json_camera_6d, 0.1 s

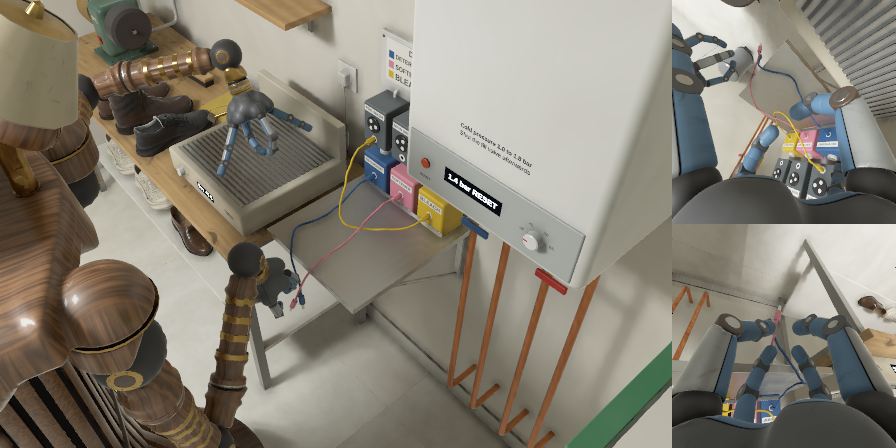R -160 183 1641, 14 37 92, -31 -87 39, 40, tips 0 -30 179, 30 0 179, 0 30 179, -29 0 179. L -186 -191 1709, 35 88 32, -52 -10 85, 29, tips 0 24 163, 144 0 160, 0 -24 163, -146 0 158. Base. Camera 2115, -4 -71 -70
{"right": {"position": [-0.160, 0.183, 1.641], "rotation": [-0.940, 0.342, 0.006, -0.313, -0.866, 0.391], "gripper": 0.040, "thumb": [0.000, -0.030, 0.179], "index": [0.030, 0.000, 0.179], "middle": [0.000, 0.030, 0.179], "ring": [-0.029, 0.000, 0.179]}, "left": {"position": [-0.186, -0.191, 1.709], "rotation": [-0.779, 0.463, -0.424, -0.520, -0.098, 0.848], "gripper": 0.029, "thumb": [0.000, 0.024, 0.163], "index": [0.144, 0.000, 0.160], "middle": [0.000, -0.024, 0.163], "ring": [-0.146, 0.000, 0.158]}, "base": [0.000, 0.000, 0.000]}

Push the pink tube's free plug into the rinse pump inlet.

{"right": {"position": [-0.159, 0.211, 1.669], "rotation": [-0.988, 0.147, 0.034, -0.119, -0.898, 0.425], "gripper": 0.041, "thumb": [0.000, -0.030, 0.179], "index": [0.030, 0.000, 0.179], "middle": [0.000, 0.030, 0.179], "ring": [-0.029, 0.000, 0.178]}, "left": {"position": [-0.187, -0.191, 1.709], "rotation": [-0.779, 0.463, -0.424, -0.520, -0.098, 0.848], "gripper": 0.029, "thumb": [0.000, 0.024, 0.163], "index": [0.146, 0.000, 0.157], "middle": [0.000, -0.024, 0.163], "ring": [-0.145, 0.000, 0.158]}, "base": [0.000, 0.000, 0.000]}
